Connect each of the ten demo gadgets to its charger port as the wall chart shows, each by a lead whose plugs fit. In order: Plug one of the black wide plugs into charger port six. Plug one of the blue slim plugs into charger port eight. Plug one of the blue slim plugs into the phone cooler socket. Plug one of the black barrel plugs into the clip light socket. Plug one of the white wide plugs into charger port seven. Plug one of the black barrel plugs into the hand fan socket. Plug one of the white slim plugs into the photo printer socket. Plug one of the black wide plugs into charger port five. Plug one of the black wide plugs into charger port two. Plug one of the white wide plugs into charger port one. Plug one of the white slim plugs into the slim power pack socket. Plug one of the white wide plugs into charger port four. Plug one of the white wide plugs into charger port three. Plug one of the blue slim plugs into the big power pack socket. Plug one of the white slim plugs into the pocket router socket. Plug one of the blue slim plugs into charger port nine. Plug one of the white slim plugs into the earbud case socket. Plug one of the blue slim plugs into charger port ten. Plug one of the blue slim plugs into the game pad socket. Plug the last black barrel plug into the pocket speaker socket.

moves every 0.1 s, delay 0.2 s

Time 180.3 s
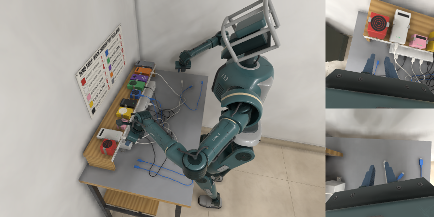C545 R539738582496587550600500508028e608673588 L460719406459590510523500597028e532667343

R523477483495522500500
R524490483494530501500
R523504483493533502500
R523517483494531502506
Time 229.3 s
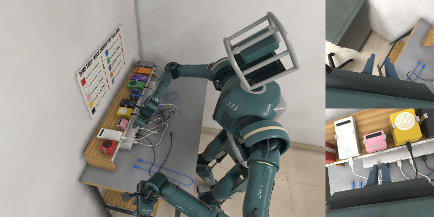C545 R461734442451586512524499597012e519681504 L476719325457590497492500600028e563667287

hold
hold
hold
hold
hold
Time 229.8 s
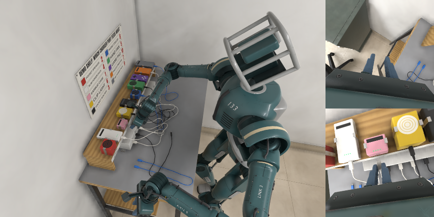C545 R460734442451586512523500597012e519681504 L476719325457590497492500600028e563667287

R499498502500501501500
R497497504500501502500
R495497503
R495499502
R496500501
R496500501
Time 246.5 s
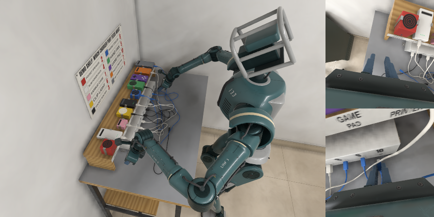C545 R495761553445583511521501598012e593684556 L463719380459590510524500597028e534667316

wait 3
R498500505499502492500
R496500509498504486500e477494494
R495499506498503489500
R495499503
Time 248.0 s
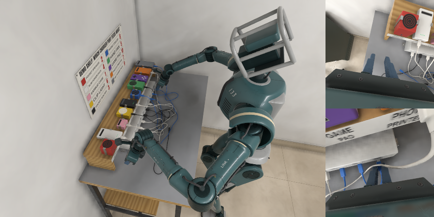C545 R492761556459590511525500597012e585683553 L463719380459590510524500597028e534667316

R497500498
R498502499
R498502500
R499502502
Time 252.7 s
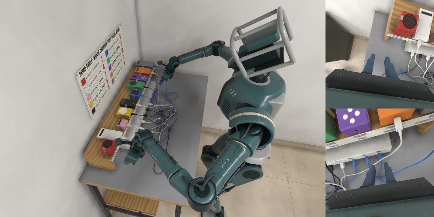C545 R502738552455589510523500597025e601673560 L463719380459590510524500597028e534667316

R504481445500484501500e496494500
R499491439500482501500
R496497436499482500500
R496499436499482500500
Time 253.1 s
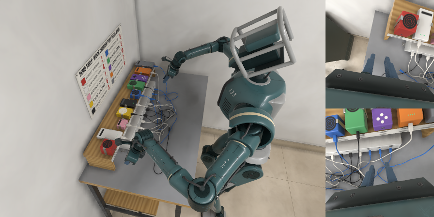C545 R506727533453588503505500600030e601671560 L463719380459590510524500597028e534667316

R495499436499481500500
R495498436500481501500
R496497436500482501500e466505487
R496498436499482501500e464504484
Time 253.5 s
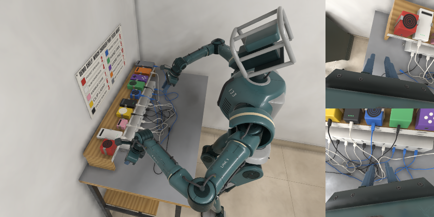C545 R505726506453588489478500598030e589674557 L463719380459590510524500597028e534667316

R495499436499482500500
R494501437499482500500
R494503439499484501500
R493506441500485501500
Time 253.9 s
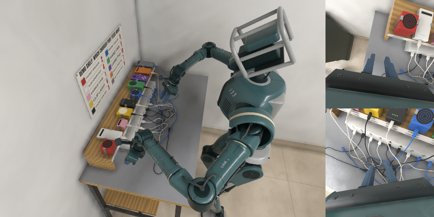C545 R503725479457587477453500588030e573677549 L463719380459590510524500597028e534667316

R492508444500486500500e465507468
R492510446499487500500e468506466
R491512449499488500500
R491515449500489500500
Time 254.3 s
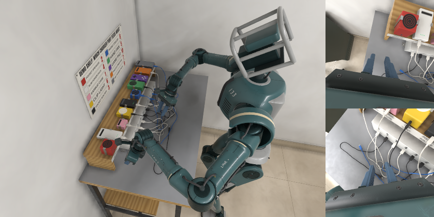C545 R500728454463587468435500576030e558680535 L463719380459590510524500597028e534667316

R490516450500490500500
R490516451500490501500
R492514458500491501500
R494511467500493500500
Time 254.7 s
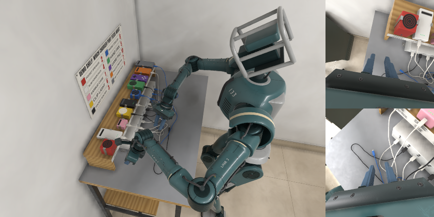C545 R496734433469587462424501565030e548685518 L463719380459590510524500597028e534667316

R496505481499496500500
hold
hold
R500500501
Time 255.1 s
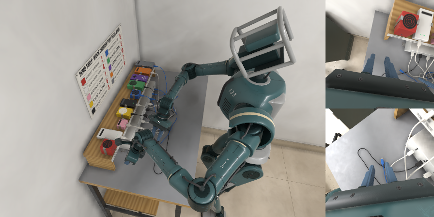C545 R494738421472587459418500557030e545687510 L463719380459590510524500597028e534667316

hold
hold
hold
R494514495500501500500e498503491
R489528491501502500500
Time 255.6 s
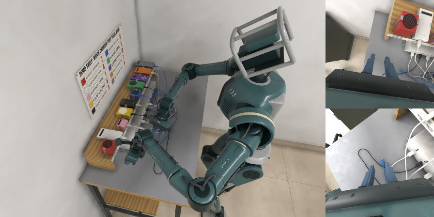C545 R494738421472587459418500558030e545687510 L463719380459590510524500597028e534667316

R490537491501502500500
R493537495500502501471
R497535499
R499530500
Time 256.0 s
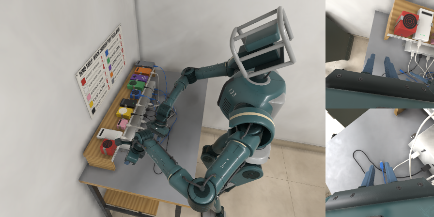C545 R490751418470587460420500560027e545692504 L463719380459590510524500597028e534667316

R500518500500500500511
hold
hold
hold
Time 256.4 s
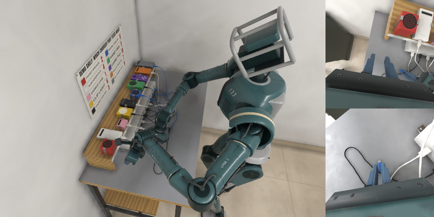C545 R489759418470587460420500560020e547697502 L463719380459590510524500597028e534667316

hold
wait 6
R496503495500499500497
R493505490500498500500
R495509491
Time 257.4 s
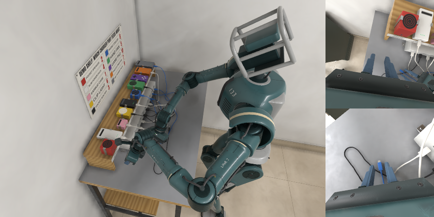C545 R489759418470587460420500560029e546697501 L463719380459590510524500597028e534667316

R499511497
R500511500
R500508501
R503505502
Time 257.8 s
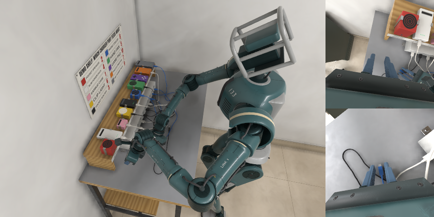C545 R488763415471587460419500559026e547698497 L463719380459590510524500597028e534667316

R505502505
R506502507e501498510
R506502507
R504503506
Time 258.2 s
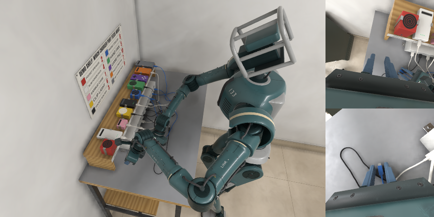C545 R489765416470586459419500559026e547699499 L463719380459590510524500597028e534667316

hold
R501504502
R501504502501500499474
hold
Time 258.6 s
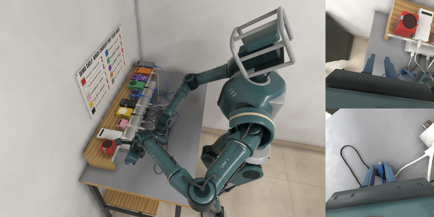C545 R490765417470586459419500559026e547699500 L463719380459590510524500597028e534667316

R500504503501500500500
hold
hold
hold
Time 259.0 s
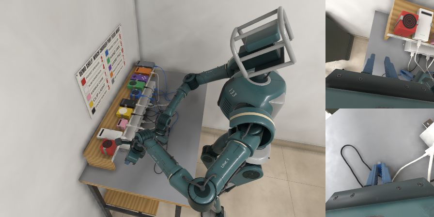C545 R490765417471586459419500559012e547699501 L463719380459590510524500597028e534667316

R500500500500500500500
hold
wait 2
R500500500500500500510
R500500500500500500507
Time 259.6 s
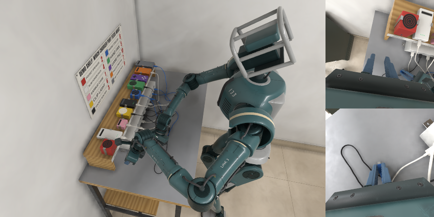C545 R490765417471586459419500559012e547699501 L463719380459590510524500597028e534667316

hold
hold
R500501501
R502502505501500500500
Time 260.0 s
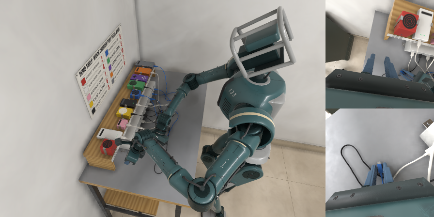C545 R490765417470586459419500559018e547699501 L463719380459590510524500597028e534667316

R504503507
R503504506
hold
hold
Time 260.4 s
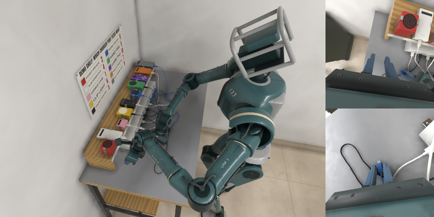C545 R491765418470586459419500559019e548699502 L463719380459590510524500597028e534667316

R501504503501500499481
hold
hold
hold
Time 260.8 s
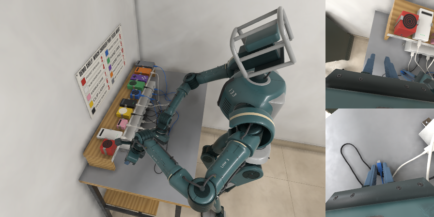C545 R491765418470586458419501559012e548699503 L463719380459590510524500597028e534667316

hold
hold
R500486503502501500500
R502469505502503500500
R509456512502507499500
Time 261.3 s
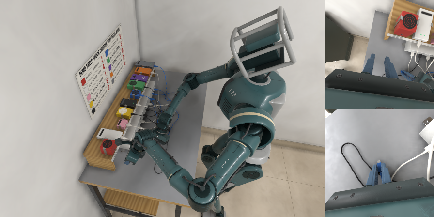C545 R491763419471587460419500559012e548698503 L463719380459590510524500597028e534667316

R518456523503511497500e499477528
R525458533504514496500
R529461540504515495500
R531463545504516495500
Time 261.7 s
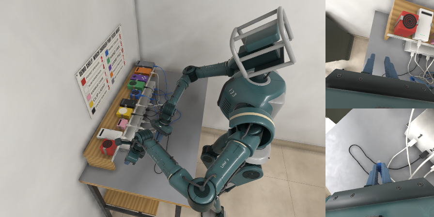C545 R498745428468589468429499570012e548689514 L463719380459590510524500597028e534667316

R530466548503517495500
R526473552503518496500e521482540
R522480557502518497500e526483539
R518487561501518497500
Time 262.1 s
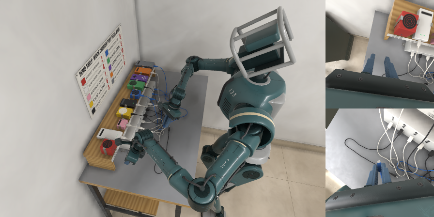C545 R510731448467592480448499585012e555682531 L463719380459590510524500597028e534667316

R515492564501519497500
R513496565501519498500
R512498566501518499500
R511498566500518499500
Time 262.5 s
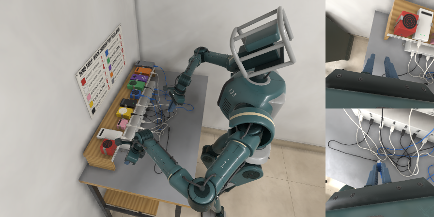C545 R517727475466593491472499596012e571678547 L463719380459590510524500597028e534667316

R511498565500518499500e549487525
R512498565501518499500e547484520
R510498565501518499500
R504498565500517501500
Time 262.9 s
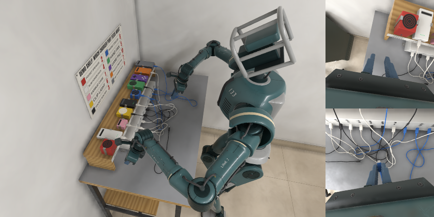C545 R522726502465594500498500600012e592673558 L463719380459590510524500597028e534667316

R496499563501515503500
R484501556502511506500
R471503547502507509500
R461505540503504511500
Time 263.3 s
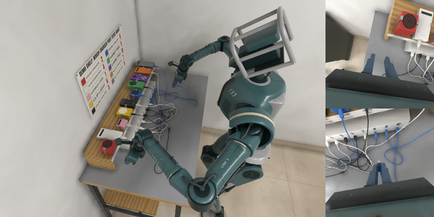C545 R520726528462592508520500598012e606669561 L463719380459590510524500597028e534667316

R456506533503501512500
R456507527503500511500
R459508522503500509500e477506495
R462512516
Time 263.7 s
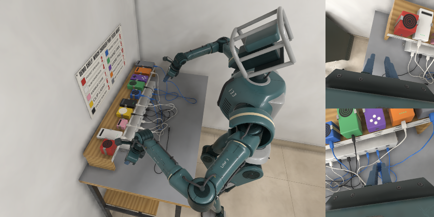C545 R502729543449585512523500597012e602672560 L463719380459590510524500597028e534667316

R465514510
R469513506500500501500
R474509505
R484505502
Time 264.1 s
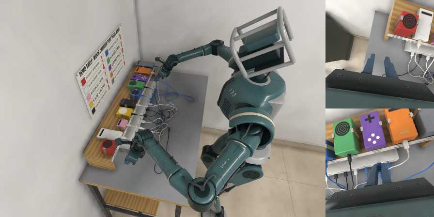C545 R488734549445583514524500597012e591676557 L463719380459590510524500597028e534667316

hold
hold
hold
hold
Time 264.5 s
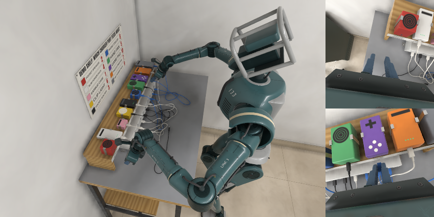C545 R484735549445582514524500597012e587677556 L463719380459590510524500597028e534667316

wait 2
R497497501500499500500
R495496502
R494497502
R494499501500500501500
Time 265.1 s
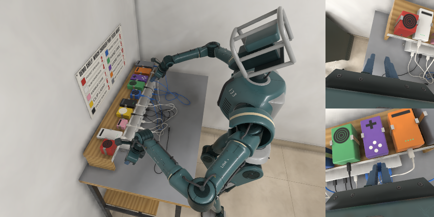C545 R483734550445582513523499597012e587677556 L463719380459590510524500597028e534667316

R495499501
R496500501
R496500501
R495500501
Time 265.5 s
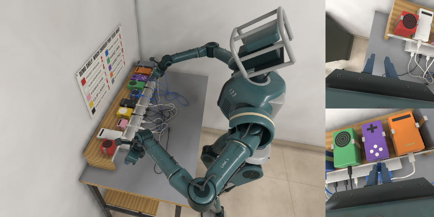C545 R481734550444582513523500597012e585677555 L463719380459590510524500597028e534667316

R493500501
R491500502
R490500502
R490500502
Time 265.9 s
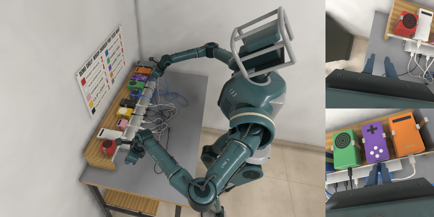C545 R479734550445583513523500597012e583677554 L463718380458590510524500597028e534667316

hold
hold
hold
R497500500
R501500499
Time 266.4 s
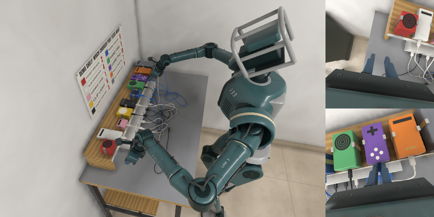C545 R479734551446583513523499597012e582677554 L463718380458590510524500597028e534667316

R502500499
hold
hold
R500500500500500500500
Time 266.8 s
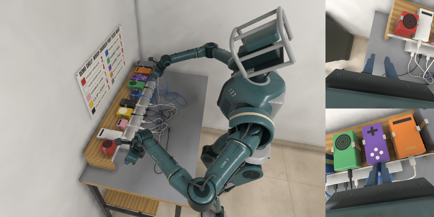C545 R479734551444582514523500597012e584677554 L463719380459590510524500597028e534667316

hold
hold
hold
R501500500500500500513
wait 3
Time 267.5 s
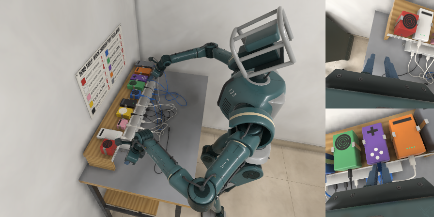C545 R479734551444582514523500597022e584677554 L463719380459590510524500597028e534667316

hold
hold
R507488498 L509502515500509501500
R515477496500500499500 L519505531500518501500
R524472495499500498500 L527507544500524501500
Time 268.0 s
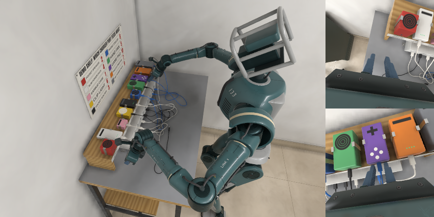C545 R480732550444582514523500597025e585677555 L464719382459590512528500596028e534667316

R530474494499500497500 L530508550501528501500
R536475493499500496500 L532509552501530501500
R542477492498500495500 L532509552501530501472e487503514
R545477492498500495500 L532509553502530501500
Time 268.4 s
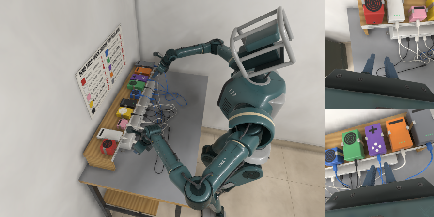C545 R492721548447584513523499597025e595672559 L476722402465589528562500578028e531670320

R543478493498500495500 L532509553502530501500
R536482494498500495500 L532510552502530501500
R527487495499500496500 L532511552502529501500
R515493497499500497500 L531513551501527501500
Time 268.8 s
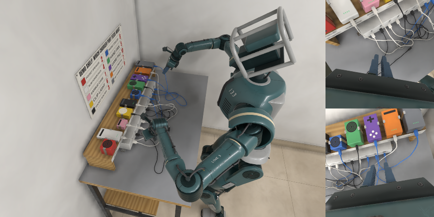C545 R510712545453587511523500597025e608667562 L490726424479588543590500544000e524673329

L530517550501525500500e482511537
L528524548501521500500e485514538
L527529546502517500500e489519539
L527534542501513500500e493523539
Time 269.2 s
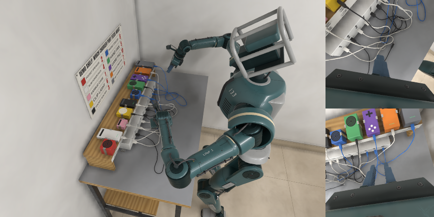C545 R514710544455589510523500597025e610666562 L503734445496587549600500508000e517678344

L524536538501510500500e496522537
L518536528501507500500
L511535517500504500500
L504532507
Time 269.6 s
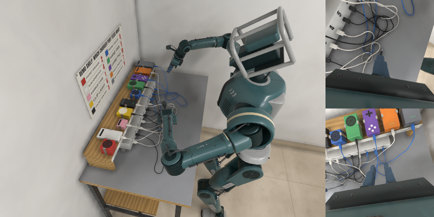C545 R514710544455589510523500597025e610666562 L513748461504587550600500492000e515688359

L501529501500500500527
L500518499
hold
hold
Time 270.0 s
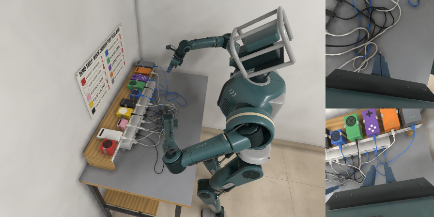C545 R514710544455589510523500597025e610666562 L514760463505587550600500491009e517694362

hold
hold
hold
hold
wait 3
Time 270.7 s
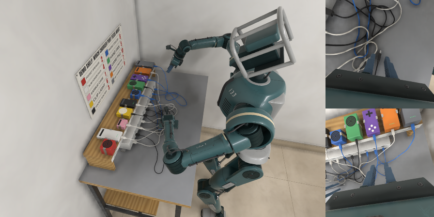C545 R514710544455589510523500597025e610666562 L514760463505587550600500491027e517694362

hold
hold
hold
L500500499
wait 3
L500505500500502500500
L500510501501503500500
L500512501
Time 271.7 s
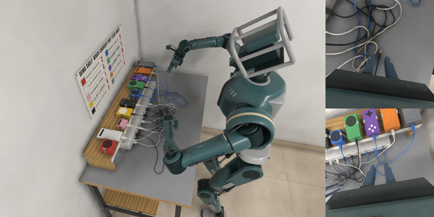C545 R514710544455589510523500597025e610666562 L514760462505587550600500490027e517694362

L500510500500501500500
L500507500
L500505500
L500504500
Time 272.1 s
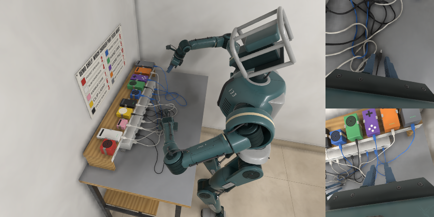C545 R514710544455589510523500597025e610666562 L514765463506586550599500488027e518696363

L500504500
hold
hold
L500503500500500500473
hold
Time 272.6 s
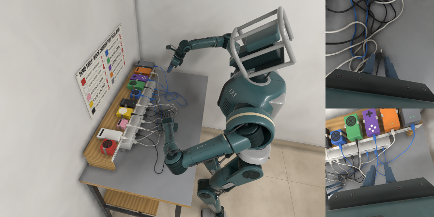C545 R514710544455589510523500597025e610666562 L514765463506586550599500488027e518696363

hold
hold
hold
hold
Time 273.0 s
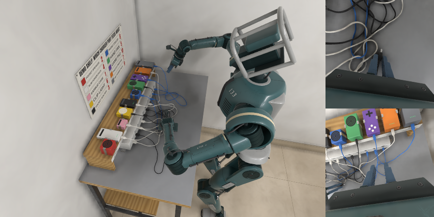C545 R514710544455589510523500597025e610666562 L515765462506586550599500488009e518696363

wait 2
L499486500
L497468498e492481494
L493452490
L490447479
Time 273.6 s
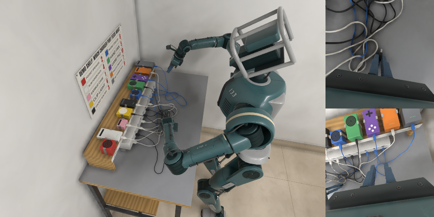C545 R514710544455589510523500597025e610666562 L514761462506586550599500488009e516693362

L487445472500499500500
L484446468500498500500
L479451464500492500500
L473458459500485499500e510475462
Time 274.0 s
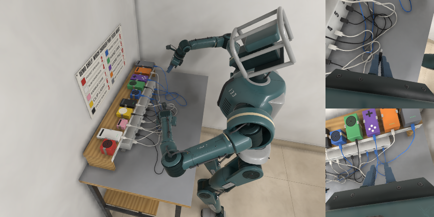C545 R514710544455589510523500597025e610666562 L510739453505586550599501489009e515681349

L467471457500476499500e513478463
L463483456499470500500e515486467
L462495459499466500500e514494475
L463501462499465500500e512499481
